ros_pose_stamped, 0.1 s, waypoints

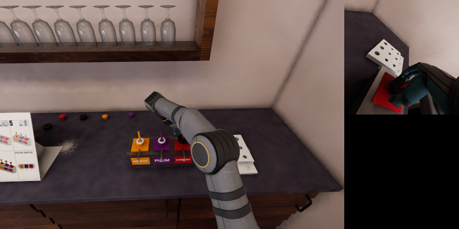R 502 88 141, -2 -4 -100, -29 -96 5, 44, tips 13 11 104, 18 67 105, 3 68 105. Base. Camera 26 156 662, 78 -3 -63, -4 -100 0
pose: {position: {x: 0.5024, y: 0.0880, z: 0.1414}, orientation: {x: 0.989, y: -0.145, z: -0.006, w: 0.023}}
gripper: {position: 0.0442}
thumb: {thumb_x: 0.0134, thumb_y: 0.0107, thumb_z: 0.1039}
index: {index_x: 0.0178, index_y: 0.0672, index_z: 0.1050}
middle: {middle_x: 0.0030, middle_y: 0.0678, middle_z: 0.1048}
base: {forward: 0.0000, left: 0.0000, turn_left: 0.000}

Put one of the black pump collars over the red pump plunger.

pose: {position: {x: 0.5027, y: 0.0885, z: 0.1417}, orientation: {x: 0.989, y: -0.145, z: -0.007, w: 0.023}}
gripper: {position: 0.0481}
thumb: {thumb_x: 0.0133, thumb_y: 0.0091, thumb_z: 0.1039}
index: {index_x: 0.0178, index_y: 0.0696, index_z: 0.1050}
middle: {middle_x: 0.0030, middle_y: 0.0693, middle_z: 0.1048}
base: {forward: 0.0002, left: -0.0007, turn_left: 0.000}
